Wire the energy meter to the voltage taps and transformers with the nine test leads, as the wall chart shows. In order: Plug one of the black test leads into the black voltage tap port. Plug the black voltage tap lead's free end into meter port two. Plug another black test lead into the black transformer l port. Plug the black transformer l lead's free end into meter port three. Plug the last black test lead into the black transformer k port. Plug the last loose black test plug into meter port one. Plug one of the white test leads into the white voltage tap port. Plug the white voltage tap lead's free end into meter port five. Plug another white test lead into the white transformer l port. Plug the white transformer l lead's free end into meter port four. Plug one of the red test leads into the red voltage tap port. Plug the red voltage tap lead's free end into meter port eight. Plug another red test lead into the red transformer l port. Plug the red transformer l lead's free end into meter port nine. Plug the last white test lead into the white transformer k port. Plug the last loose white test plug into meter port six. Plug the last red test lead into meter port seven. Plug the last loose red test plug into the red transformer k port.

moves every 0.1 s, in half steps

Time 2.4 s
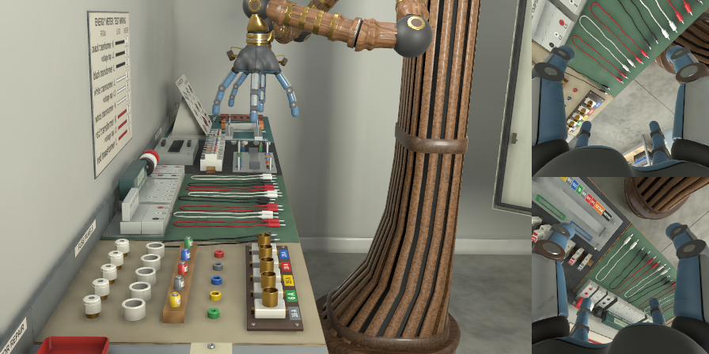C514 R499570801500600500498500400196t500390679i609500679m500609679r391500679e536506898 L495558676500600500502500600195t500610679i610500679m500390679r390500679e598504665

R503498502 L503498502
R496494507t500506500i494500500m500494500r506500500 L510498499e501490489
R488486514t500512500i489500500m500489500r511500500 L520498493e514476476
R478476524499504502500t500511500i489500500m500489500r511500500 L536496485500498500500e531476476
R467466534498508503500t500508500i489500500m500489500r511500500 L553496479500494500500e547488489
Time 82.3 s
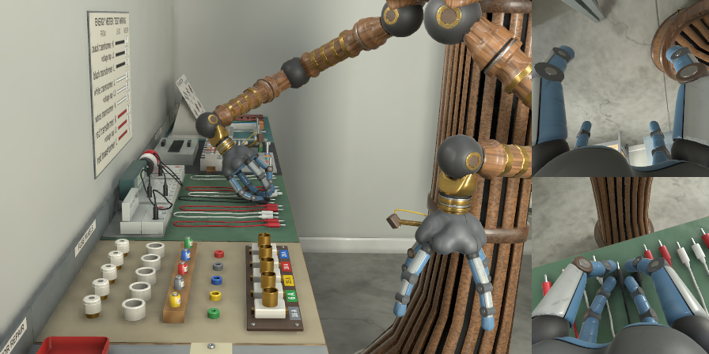C514 R503631721565573482431548446026t500477679i523500679m501523679r477498678e529542800 L592625525500600500452500588195t500610679i610500679m500390679r390500679e686561571

R504506497t500506500i495500500m499495501r504502501
R505506496498500499500t500505500i495500500m499495500r504502500
R505506496t500506500i494500500m498495500r500502500
R505506496t500506500i494500500m498495500
Ri494500500m498495500
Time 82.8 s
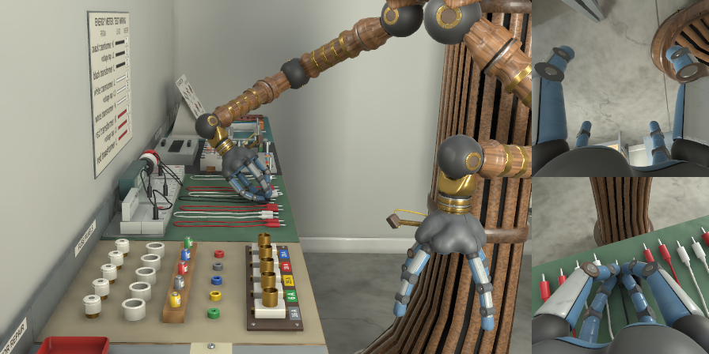C514 R503632721566573481431548446010t500486679i516500679m502516679r481496678e529543799 L592625525500600500452500588195t500610679i610500679m500390679r390500679e686561571

Rt500503498i495500497m498495497r505504498
Rt500505497i492500495m498491495r510505497
Rt500505497i492500495r510505497
R505494498
R506486497e496490503
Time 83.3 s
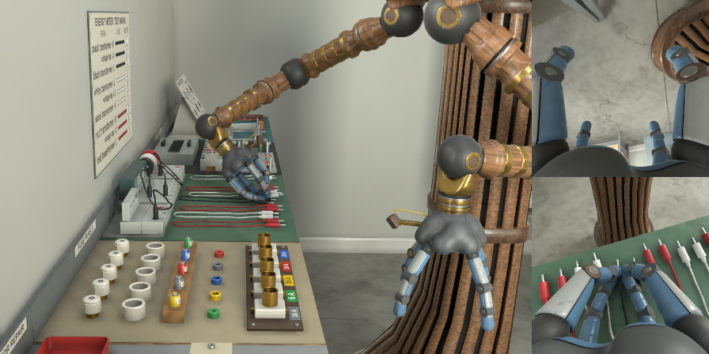C514 R504632720566573481431548446005t500490678i512501678m503515679r483495679e529543799 L592625525500600500452500588195t500610679i610500679m500390679r390500679e686561571

R504476493500494500500i495499498m497493497r507505497
R502470488500488500500t500501500i497499499m497494498r505505498
R502472476500484500500
R503478470500482500500
R504492468500484500500
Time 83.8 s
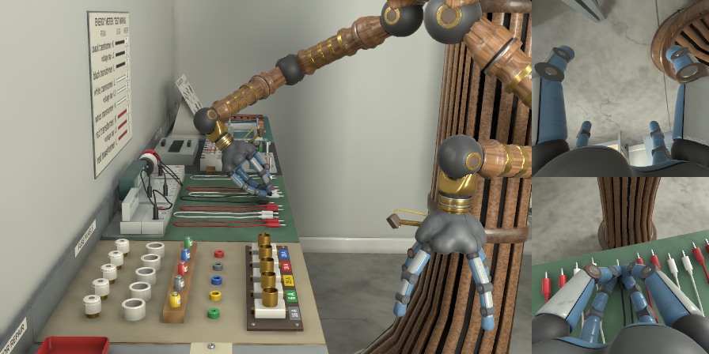C514 R504626715567573489438548438006t500490678i512501678m503515680r482496679e523539795 L592625525500600500452500588195t500610679i610500679m500390679r390500679e686561571

R502504476500490500500t500502499i495499498m497493496r507504497
R501504489t500503498i494499497m497492495r508504496
R503500499i494499496m497491495
Rt500504498i494499496r508504496
Rt500501499i497499498m497494497r505504497
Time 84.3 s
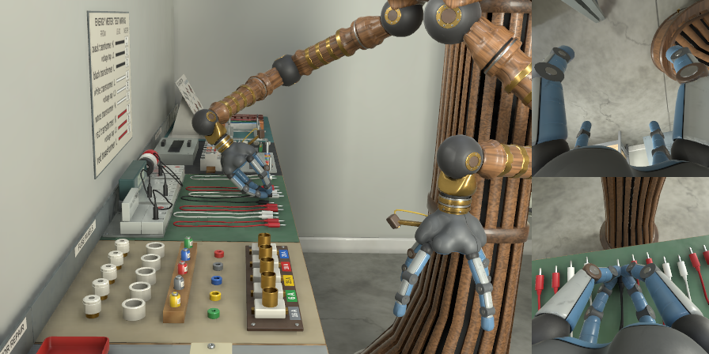C514 R504626712568573492441548436005t500490678i512501678m503515679r483496679e521540792 L592625525500600500452500588195t500610679i610500679m500390679r390500679e686561572

R502500501
R502506497500498500500t500502499i496499498m497493497r506504497
R503510495i495499498m497492496r507504497
R502508497t500503498i494499497r508504496
Rt500503498m497491495
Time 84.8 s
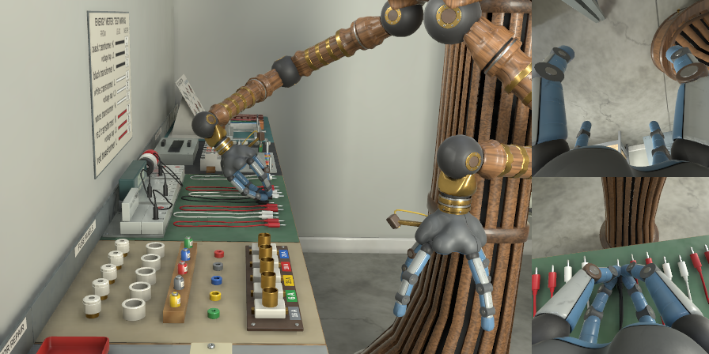C514 R504628711568573493441548435006t500490678i512501678m503515679r483496679e521541790 L592625525500600500452500588195t500610679i610500679m500390679r390500679e686561572

Rr508504496
hold
hold
R501500503t500500499i498499498m497495497r505504497
R501502503t500494501i504499500m497501499r500504499
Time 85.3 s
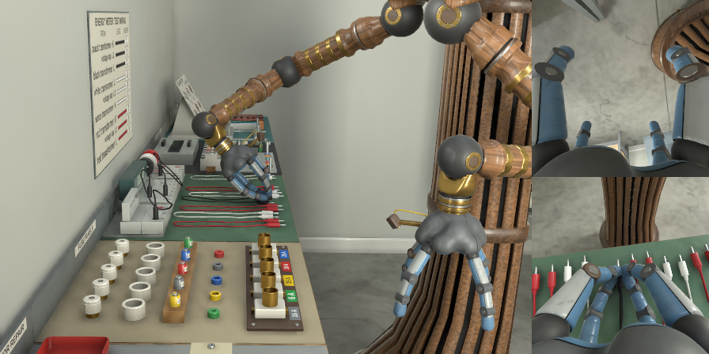C514 R504628712568573493441548435007t500489677i512500678m503515679r483496679e521541790 L592625525500600500452500588195t500610679i610500679m500390679r390500679e686561572

R499504502t500490501i508499501m497505500r497504500
R500506500t500491501i508500501m497505500r497504500
R500508500m497505500r497504501
R501512503t500500501i501500501m497502500r500505501
R501508503i499500500m497500500
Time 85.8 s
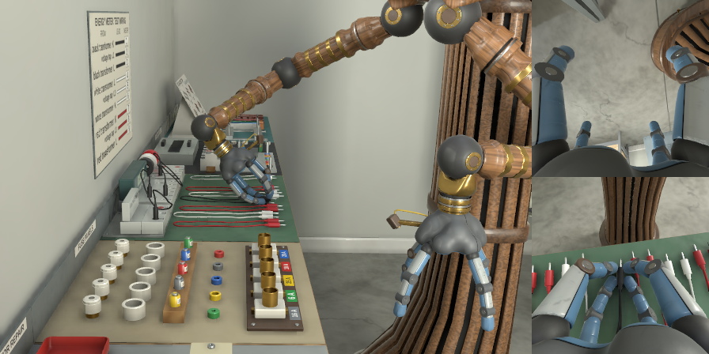C514 R504631712568573493441548435022t500480679i520500679m500521679r479500679e521542789 L592625525500600500452500588195t500610679i610500679m500390679r390500679e686561572

R502504501m499498500
R502500501r502501500
R502498501m500498500
R502494501m499498499r502501499
R502488501t500502499i498500500m500496499r503501499
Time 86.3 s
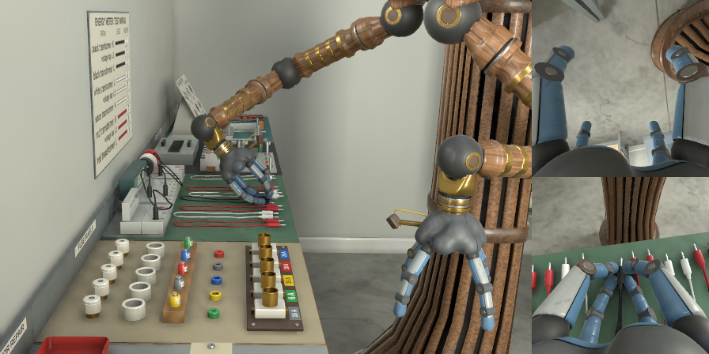C514 R504630711568573493441548435020t500481679i519500679m500520679r481500679e521542789 L592625525500600500452500588195t500610679i610500679m500390679r390500679e686561572

R503482504t500505497i495500497m500493496r508500496
R502480508t500510495i487500493m500486492r515500492
R498476515t500513492i481500488m499479487r521500487
R490470522t500512493i482500489r519501488
R483470527t500510494i485500491m499485491r516501490e495476513
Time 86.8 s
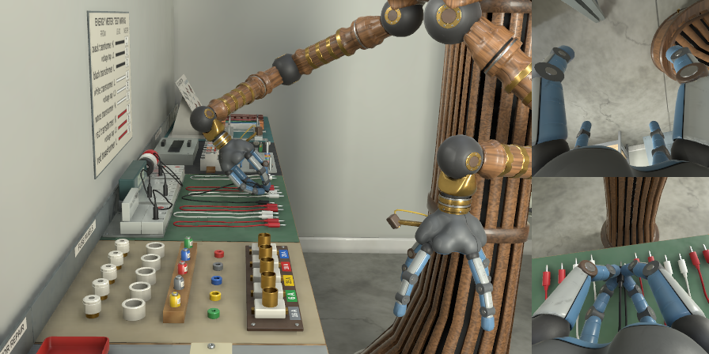C514 R502623715568573493441548435009t500486676i514500676m501515676r486499677e521539792 L592625525500600500452500588195t500610679i610500679m500390679r390500679e686561572

R480474528
R488484518i485500491m499484491
hold
hold
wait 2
R497486505
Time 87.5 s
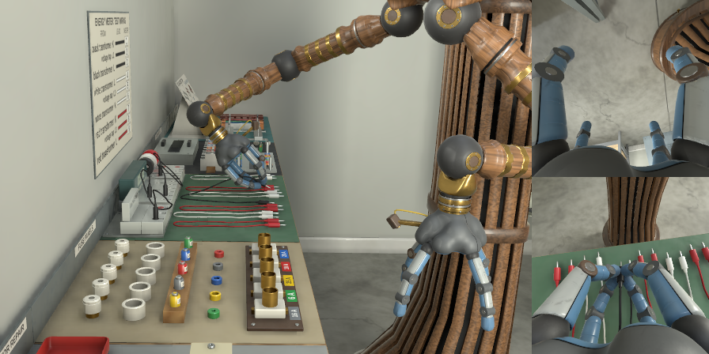C514 R500621718568573493441548435009t500486676i514500676m501515676r486499677e520536794 L592625525500600500452500588195t500610679i610500679m500390679r390500679e686561571

R491470509499500502500
R474460518499498506500i485499491r516502491
R459458528500498512500
R447460537502498522500e495452522
R441464540501496530500e501448530
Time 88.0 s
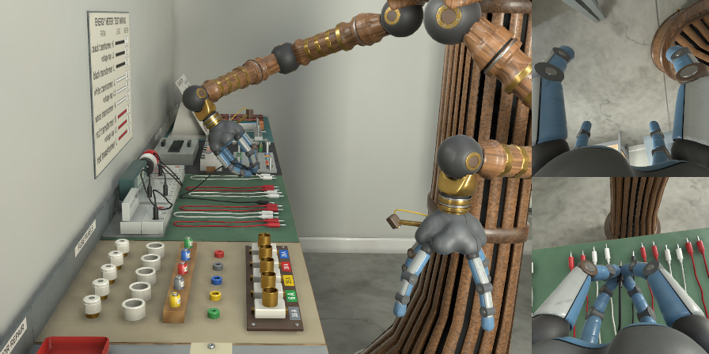C514 R490612724561579494438543435009t500486677i514500676m501515676r486499677e520528798 L592625525500600500452500588195t500610679i610500679m500390679r390500679e686561572

R438466541501496535500e508452534
R439470540502496538500e511460534
R438472541502496538500t500510494m498485492e515460536
R439474540502496538500t500512493i482499489m498482490r519503489
R438478539502496538500t500511494i483499490m498484491r518503490
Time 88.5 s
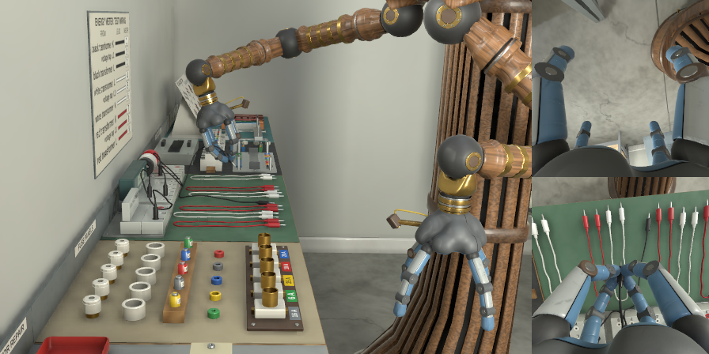C514 R473605734534594497430523433009t500486677i514500676m501515677r486499677e523516808 L592625525500600500452500588195t500610679i610500679m500390679r390500679e686561572

R436482538502496538500
R436484538502496538500t500513492i481499488m498481488r520502487e519478527
R436486538502496538500t500515490i478499485m498478486r523502484e519482524
R434488537502494538500t500516490i477499485m498477486r524502484e520490522
R435492535500496537500m498477485e522500522
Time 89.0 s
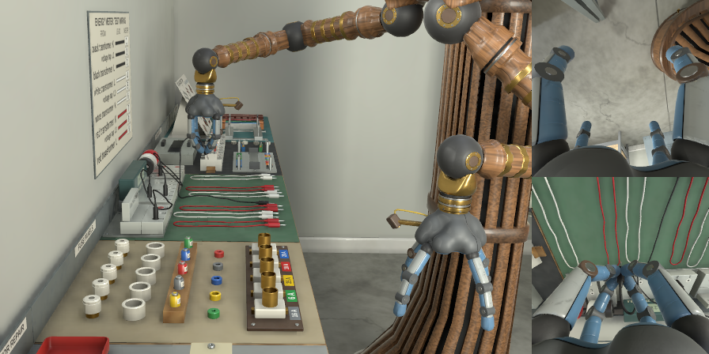C514 R452600745496600500429497429009t500487676i514500676m501515677r486499677e529511815 L592625525500600500452500588195t500610679i610500679m500390679r390500679e686561572

R435498535500496537500e523508520
R433508534502496538500e523514517
R431522533502496533500e517524510
R435536530501496528500i477500484m499476484r525501483e510536499
R451548523501498519500e506536494
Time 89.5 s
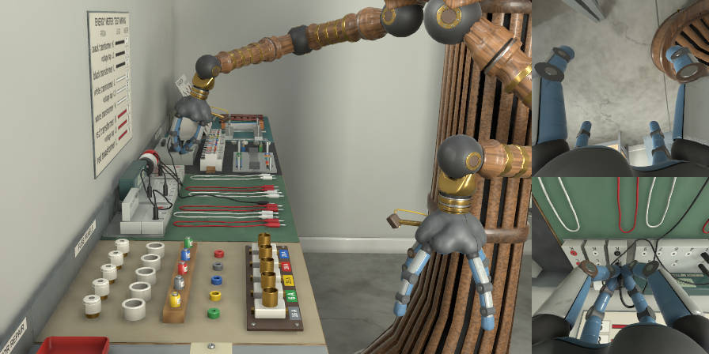C514 R431604754467594500436478426008t500487677i514500676m501515677r486499677e534516818 L592625525500600500452500588195t500610679i610500679m500390679r390500679e686561571

R470554513e498532487
R488546505
R500532500
R503516502t500513492i480500487m499479487r522501486
Rt500510495i484500491m499484491r517501490
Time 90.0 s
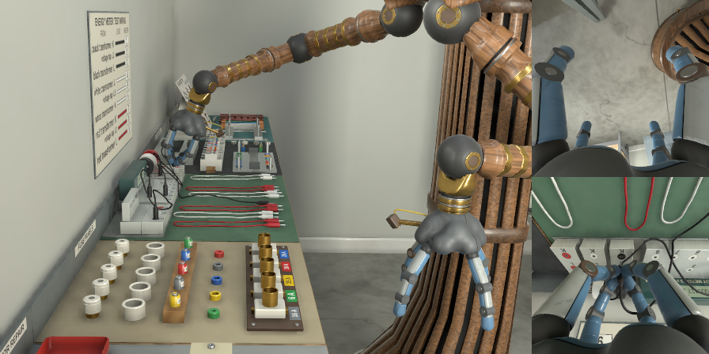C514 R427614756463593501437476426009t500487677i514500676m501515677r486499677e533522816 L592625525500600500452500588195t500610679i610500679m500390679r390500679e686561572

R503500499
Rt500510494
Rt500511493m499483490
hold
hold
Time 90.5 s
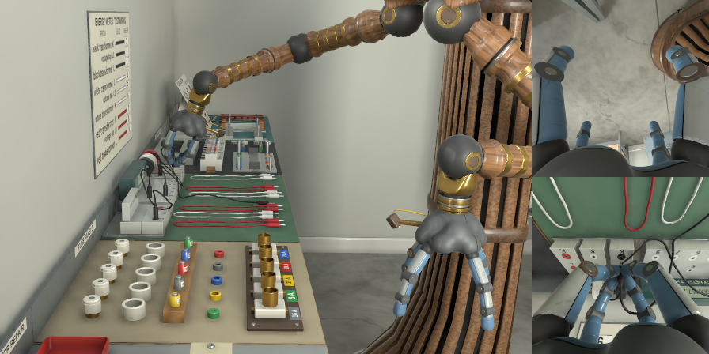C514 R427615756463593501437476426009t500487677i514500677m501515677r486499677e533522816 L592625525500600500452500588195t500610679i610500679m500390679r390500679e686561572

R503502502498500495500
R505506503498500487500
R503508502499500490500
R500508500
R501506498
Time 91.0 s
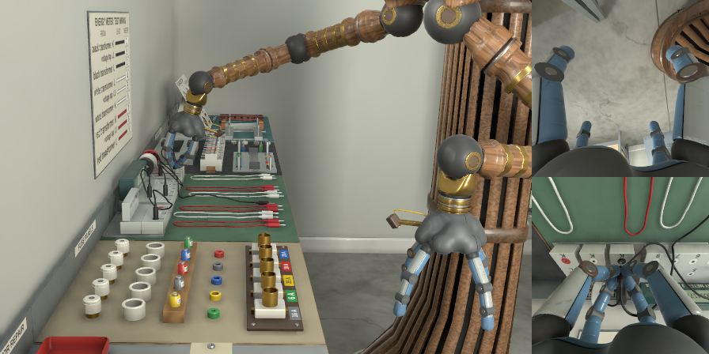C514 R427617756469595500436479427009t500487677i514500677m501515677r486499677e532522814 L592625525500600500452500588195t500610679i610500679m500390679r390500679e686561572

R502504501
R500500500
R497498496
R497498494
R497498494
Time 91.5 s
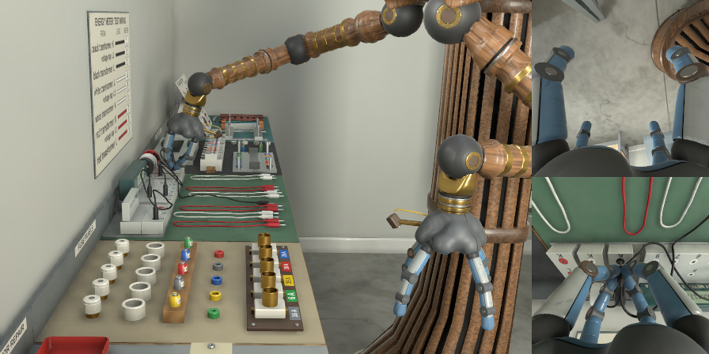C514 R427617756469595500436479426009t500487677i514500677m501515677r486499677e531523813 L592625525500600500452500588195t500610679i610500679m500390679r390500679e686561572

R497498494
R497498494
R497498494
R497498494
R497498494
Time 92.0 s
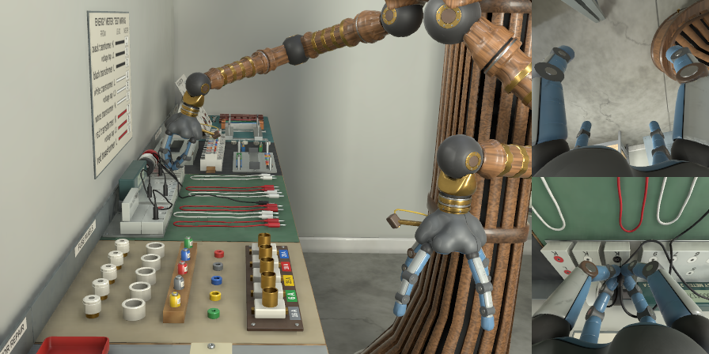C514 R425617754469595500436479426009t500487677i514500677m501515677r486499677e529523812 L592625525500600500452500588195t500610679i610500679m500390679r390500679e686561572

R497498494
R498498495
R497498496
R502498501
R506498506e501494503
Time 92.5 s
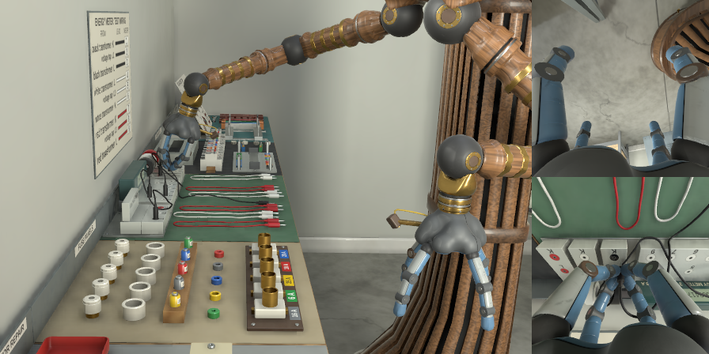C514 R424617752469595500436479427009t500487677i514500677m501515677r486499677e528523811 L592625525500600500452500588195t500610679i610500679m500390679r390500679e686561572

R508498507
R507498508
R507500508
R508498507
R506498506
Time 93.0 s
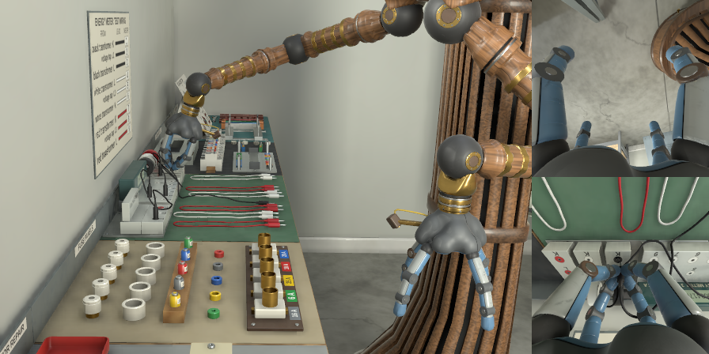C514 R426617755469595500436479427009t500487677i514500677m501515677r486499677e530522812 L592625525500600500452500588195t500610679i610500679m500390679r390500679e686561572

R506498506
R508498507
R508498507
R504504505
R503508502
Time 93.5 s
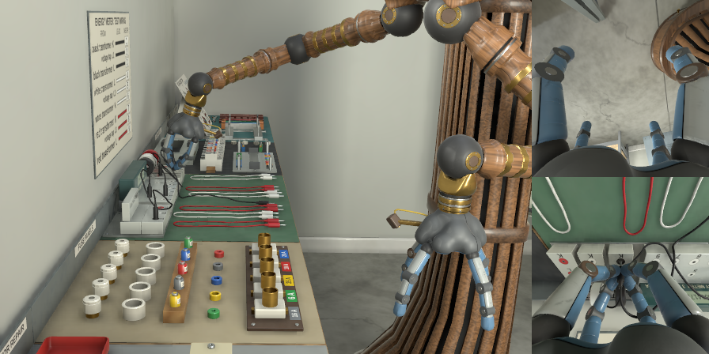C514 R427618756469595500436479426009t500487677i514500677m501515677r486499677e531523814 L592625525500600500452500588195t500610679i610500679m500390679r390500679e686561572

R502506501
hold
R503500499
hold
hold
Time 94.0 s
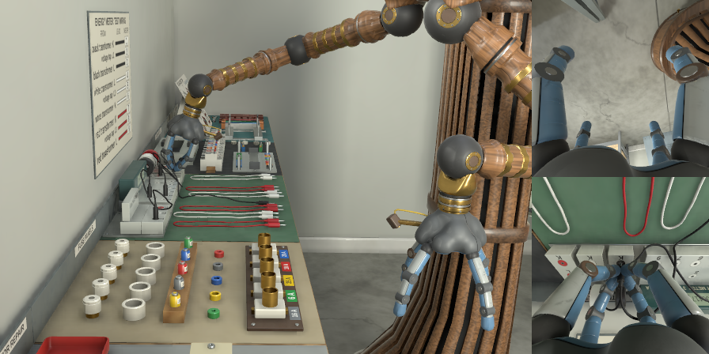C514 R427619756469595500436479426009t500487677i514500677m501515677r486499677e531523813 L592625525500600500452500588195t500610679i610500679m500390679r390500679e686561572

R502504501
R502510501
R502512501t500513492i481500488m499480488r521501487
R502516501t500514491i478500486m499477486r523501485
R502516501t500516490i476500484m499475484r526501483
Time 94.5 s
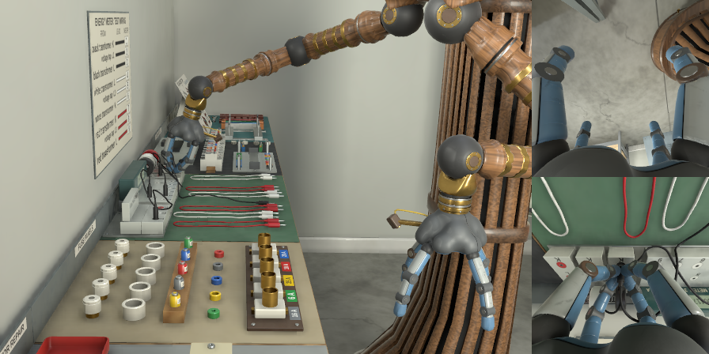C514 R427621756469595500436479426009t500487677i514500677m501515677r486499677e531525813 L592625525500600500452500588195t500610679i610500679m500390679r390500679e686561572

R502516501498500499500
R502518501
R502522501
hold
hold
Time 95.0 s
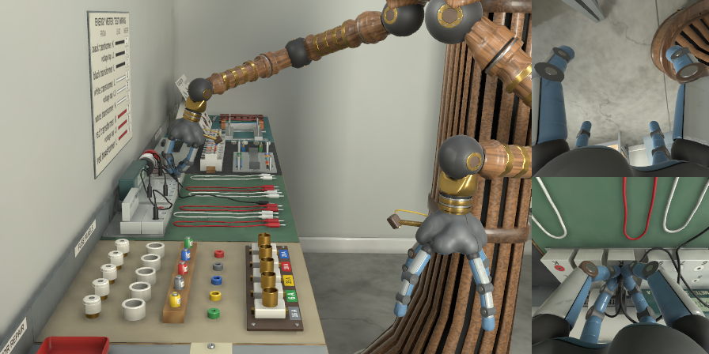C514 R427622756469595499436478427008t500487677i514500676m501515677r486499677e531526812 L592625525500600500452500588195t500610679i610500679m500390679r390500679e685561571

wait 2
R502510501t500513492i479500487m499478486r522501486
R502506501t500501497i493500495m499492494r508501494
R502504501t500488501i509500501m499508500r491501500
R503502499t500484502i515500502m499514502r485501502
R504496500t500485503i517500503m499516503r483501503
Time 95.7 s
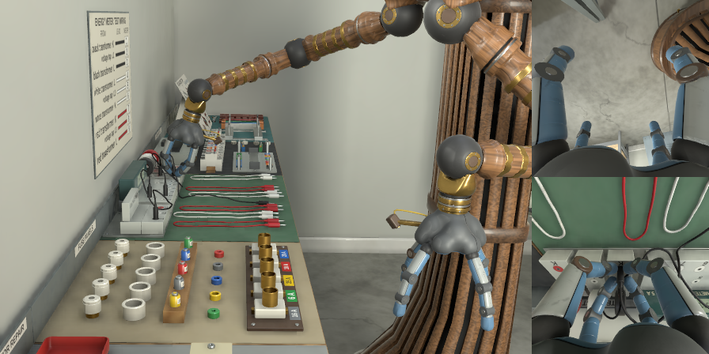C514 R427623756470595499436479427027t500477676i523500677m500524677r476500678e531526812 L592625525500600500452500588195t500610679i610500679m500390679r390500679e686561571

R506488501t500489503i510500502m499512503r490500502
R506480501t500492503i506500502m499508502r497500501
R504470500t500500501i499500501m500500501r503500500
R507452495t500504499i495500498m500495498r505500498
R515440490499502497500t500516493i479500490m500478490r520500490e498462512
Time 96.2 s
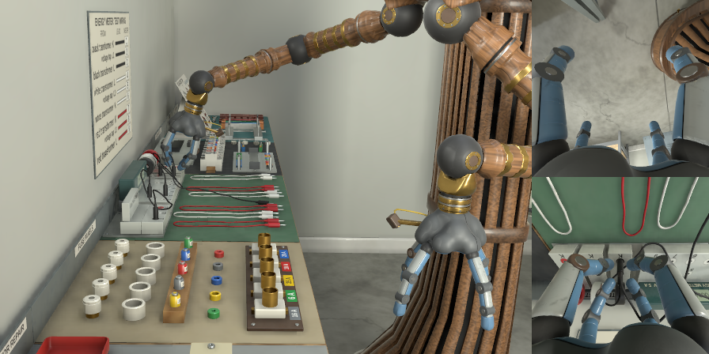C514 R428614755470595499435478427036t500472678i527500678m500528678r474500678e532523815 L592625525500600500452500588195t500610679i610500679m500390679r390500679e686561572

R533436477499502490500t500504500i497500500m500496500r502500500
R553442463499502481500t500508496i488500494m500488494r512500494
R568462451500504475500t500495503i508500505m500507505r492500505
R579482443499506472500
R583498441499506470500e476496478
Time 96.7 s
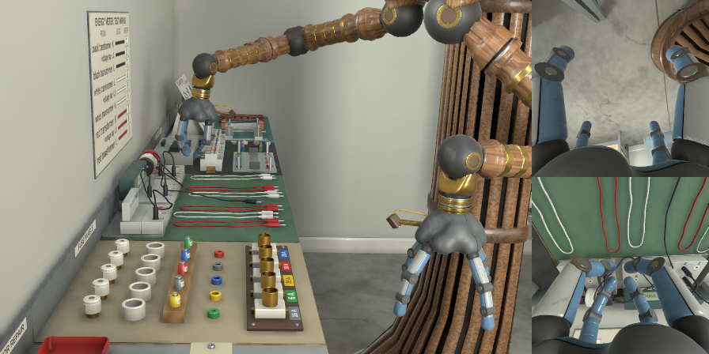C514 R446604743488599499429491430029t500475678i524500678m500524678r476500678e529515815 L592625525500600500452500588195t500610679i610500679m500390679r390500679e686561572

R585504442498506467500e473500474
R585508442498506467500e474510469
R586512440500506468500m500501500e476516469
R586514440500504468500e475520466
R585516442498504467500e478528465
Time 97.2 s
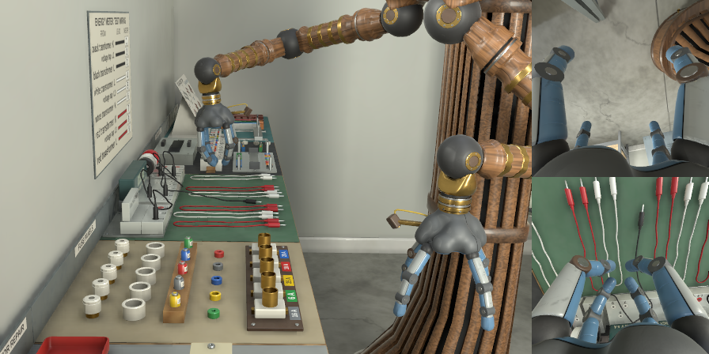C514 R469607727517598498426512434032t500474679i526500679m500525679r475500679e524518808 L592625525500600500452500588195t500610679i610500679m500390679r390500679e686561572

R582518443498506467500e481532464
R577522447499506470500e484534466
R567522453499504477500e489532471
R555520462499502486500e495526481
R542514473499502493500
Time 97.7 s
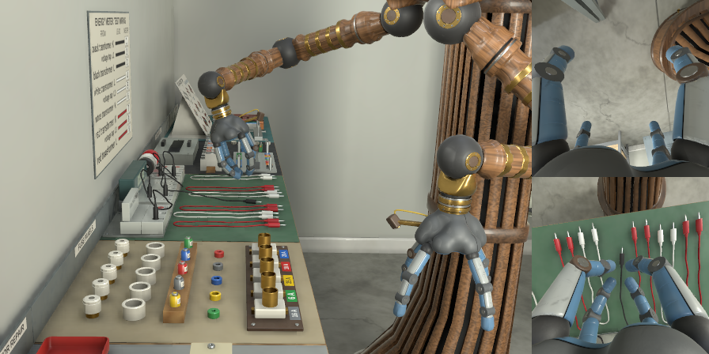C514 R488612714537593496427526436032t500474679i526500679m500526679r475500679e521525801 L592625525500600500452500588195t500610679i610500679m500390679r390500679e686561572

R529512484
R515506494
hold
R502498501
hold
hold
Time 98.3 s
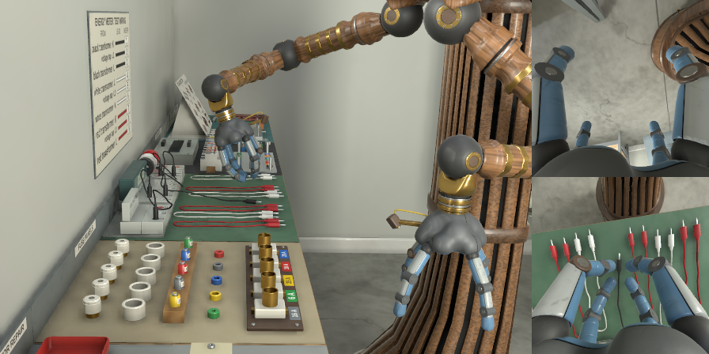C514 R490613713537593496427527437032t500474679i526500679m500526679r475500679e521527800 L592625525500600500452500588195t500610679i610500679m500390679r390500679e686561571

R508504502498500495500
R513510505499500490500
R511516504497502485500
R505522503496502477500
R501528503497502473500
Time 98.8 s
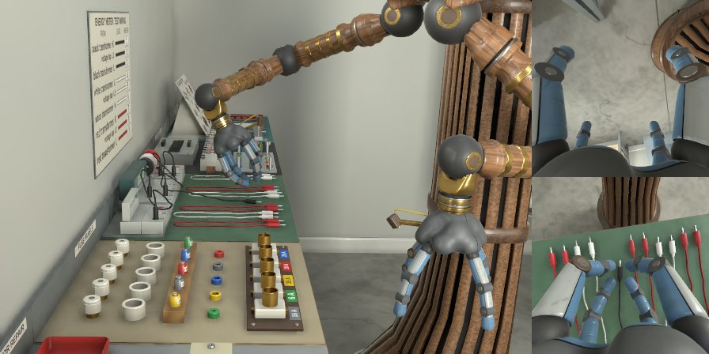C514 R493617713551586493431536437032t500474679i526500679m500526679r475500679e521531798 L592625525500600500452500588195t500610679i610500679m500390679r390500679e686561571

R497534501498502471500
R496536503498502471500
R497534501496502475500e483526452
R499538502497500485500
R501542503
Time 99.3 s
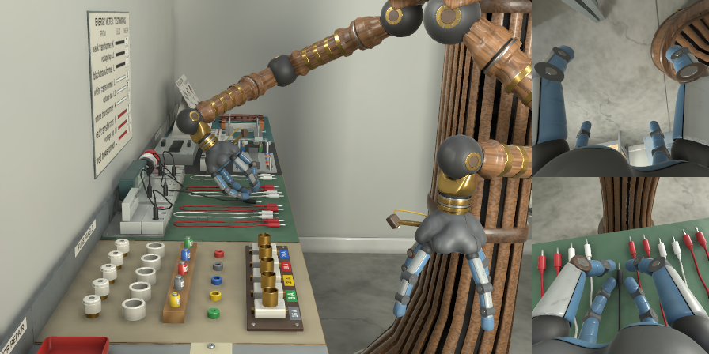C514 R492626713568573490439548437032t500474679i526500679m500526679r475500679e517539786 L592625525500600500452500588195t500610679i610500679m500390679r390500679e686561572

R503534502
R503520502t500502500i497500500m500497500r503500500
R502510501t500504500i495500500m500495500r505500500
R502506501t500504500i494500500m499495500
R502504501500500500500t500504500i494500500m499495500r504501500
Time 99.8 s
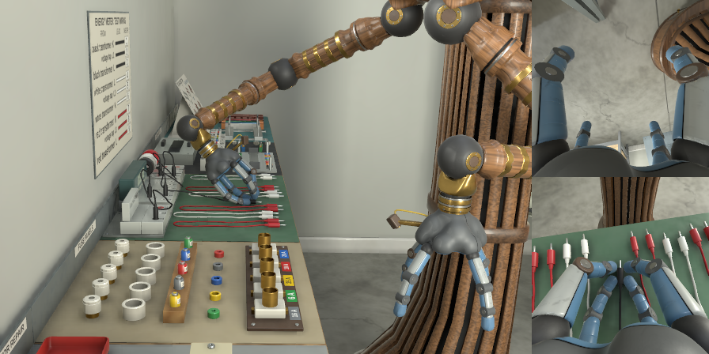C514 R492632713568573490439548437023t500478679i521500679m501520679r480499678e518542784 L592625525500600500452500588195t500610679i610500679m500390679r390500679e686561572

R502504501t500504500i494500499m499495500r501501500
R504504500t500504500i494500499m498501500r499501500
R504506500t500505500i494500500m498502500
Rt500505500
Rt500505500i497500500
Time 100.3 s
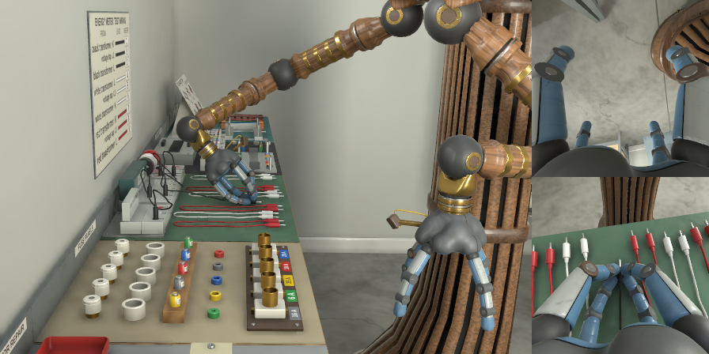C514 R492632713568573491439548437014t500485679i514500679m503518678r481497677e518543783 L592625525500600500452500588195t500610679i610500679m500390679r390500679e686561572

Rt500501499i497500498m497499500r500503500
R504502500t500502498i494500496m497495498r504503498
R506496501i494500496m497494497r505503498
R507488499t500503498i494500497m498494497r505503498
R512476495t500501500i498499499m498497499r502503500
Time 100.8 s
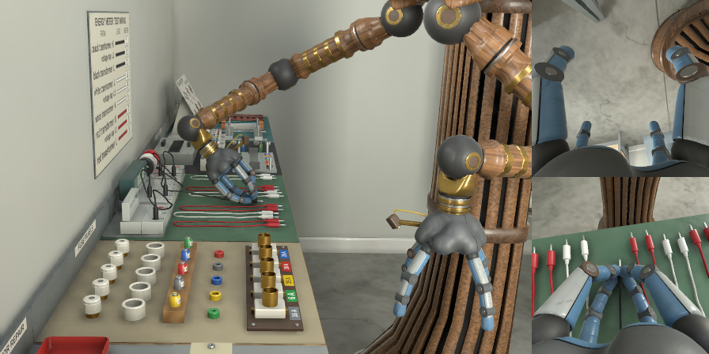C514 R493631713568573491440548437010t500488677i510501677m502517678r482497677e518542784 L592625525500600500452500588195t500610679i610500679m500390679r390500679e686561572

R519470490t500500501e499486511
R535472483500498500500t500499500
R547478473500496500500t500500499
R551486469
R550494471498496499500t500501500
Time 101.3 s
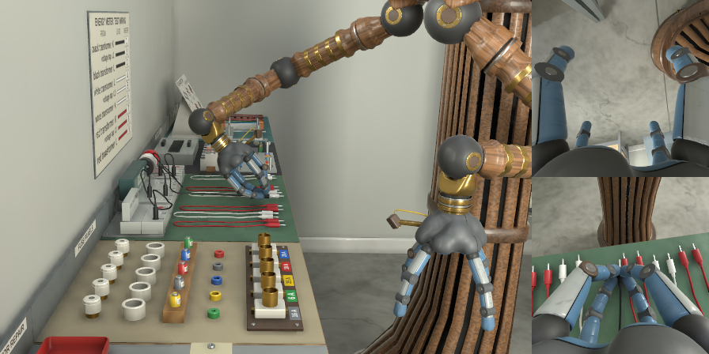C514 R503625706567573492441548435012t500487677i510500677m502518678r481498678e519541787 L592625525500600500452500588195t500610679i610500679m500390679r390500679e686561572

R545504477e504510497
R532512483
R518512492
R511510497
R504506500
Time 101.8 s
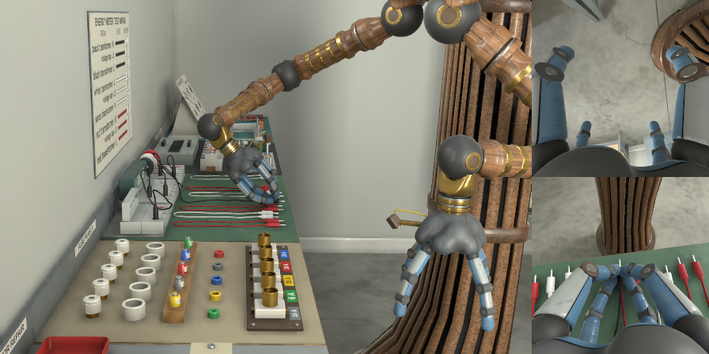C514 R509628702568573493442548434011t500487678i510500677m502518678r481498678e521544787 L592625525500600500452500588195t500610679i610500679m500390679r390500679e686561572

hold
hold
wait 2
R501500503t500500499i499500500m498497499
R499502502t500497500i504500500m498500499r501502499
R499504502t500494501i509499501m498502500r499502500
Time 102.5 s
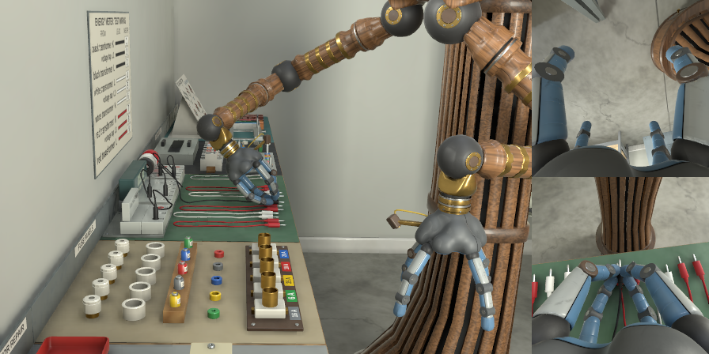C514 R509628702568573493442548434014t500485677i512501677m502519678r481498678e521544787 L592625525500600500452500588195t500610679i610500679m500390679r390500679e686561572

R499506502t500493502i510499502m498503501r498502501
R501510503i507500502
R501512503t500501500i499500500m498500500r500502500
R502508501t500505498i493500497m498494497r506501497
Rt500509496i487500494m499488494r512501494
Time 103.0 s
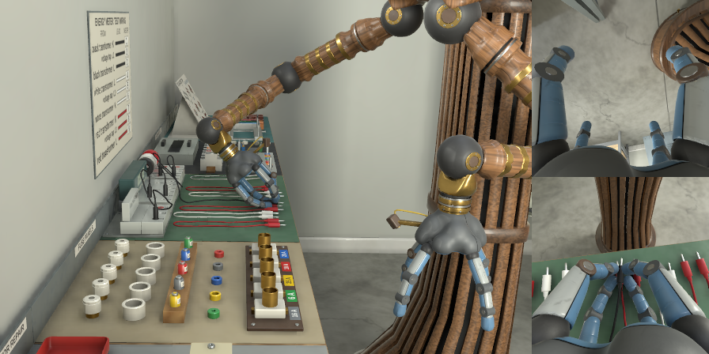C514 R509631703568573493442548434018t500482678i517500678m500520678r480499678e521545786 L592625525500600500452500588195t500610679i610500679m500390679r390500679e686561572

Rt500499501i502500501m499499501r501501501
R502496501r500502502
R502492501t500496502i505500502
R502490501t500499500i502500501m499499500r501502500
R500484500t500504498i495500497m499493496r507501496
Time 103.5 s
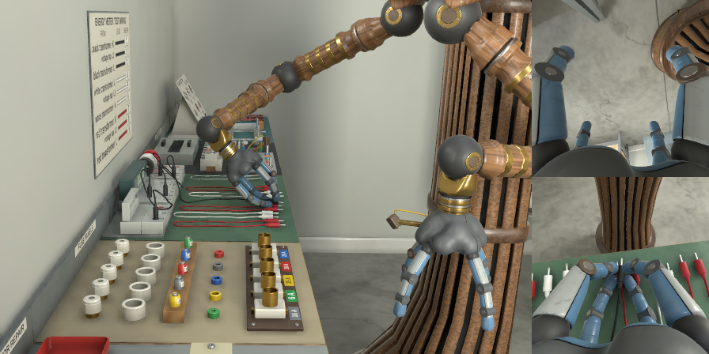C514 R509629702568573493442548434019t500481679i519500679m500520680r480499680e521545786 L592625525500600500452500588195t500610679i610500679m500390679r390500679e686561572

R500478496t500509496i487500494m500486493r513501493
R494474490t500513493i481500489m499480488r519501488
R488472484t500515491i478500486m498475484r525502484
R479470479i480500487r524502485e477480480
R475474479t500509494i485500491m497482489r518503489
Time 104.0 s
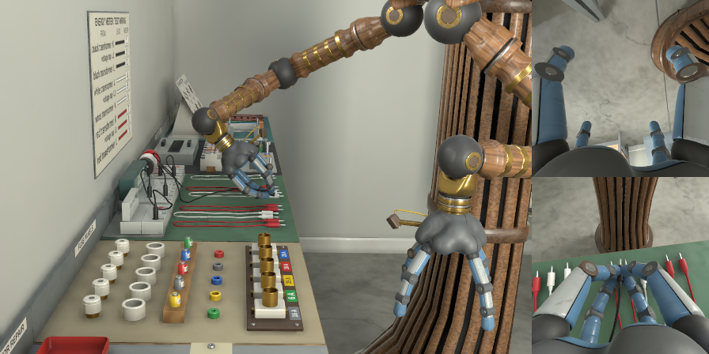C514 R505622698568573493442548434009t500487676i513500676m502515677r484498677e518542784 L592625525500600500452500588195t500610679i610500679m500390679r390500679e686561572

R483484489t500509495r518503490
R497494498
hold
hold
hold
hold
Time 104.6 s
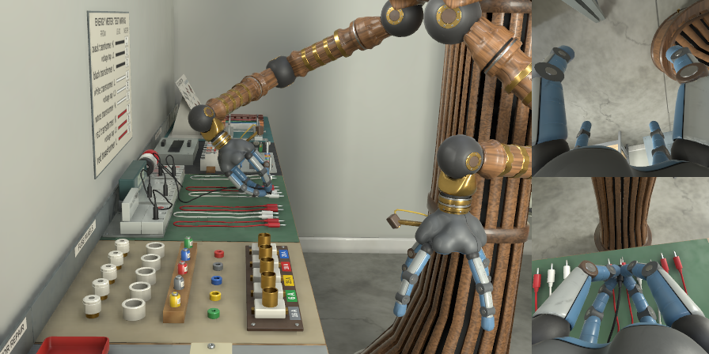C514 R503621697568573493442548434009t500487677i513500676m502515677r484498678e516540782 L592625525500600500452500588195t500610679i610500679m500390679r390500679e686561572

R496486503
R489472503502500501500
R471460507501500507500m496482489r518504489
R457456508501498514500
R447460509501498523500
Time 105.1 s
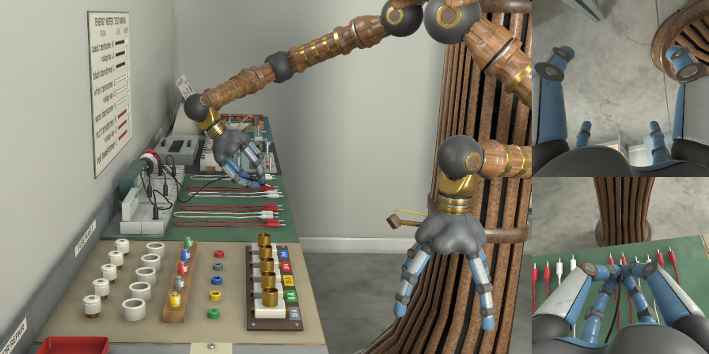C514 R497613698564577494439545435009t500487677i513500676m502516677r484498678e514535783 L592625525500600500452500588195t500610679i610500679m500390679r390500679e686561572

R445466508500498532500e488450518
R443468507500498537500
R444472506502496538500
R445476504502496538500
R444478501500496537500t500510493i484500490m495481488r519505488
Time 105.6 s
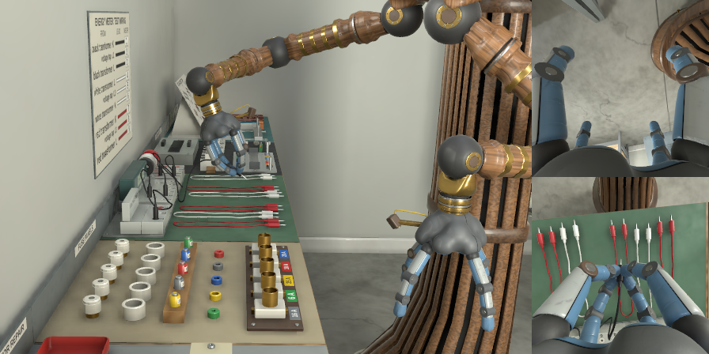C514 R481607699539592496431527433009t500487677i513500676m502516677r484498677e511523788 L592625525500600500452500588195t500610679i610500679m500390679r390500679e686561572

R444478499500498537500e493466508
R443480496502498538500t500510494e493466505
R444484494502496538500t500512493i481500488m495478486r522505486e495474504
R445486492500496537500t500514492i479500486m495476484r525505484e496480503
R445488488500498537500t500514491i477500485m495474483r526505483
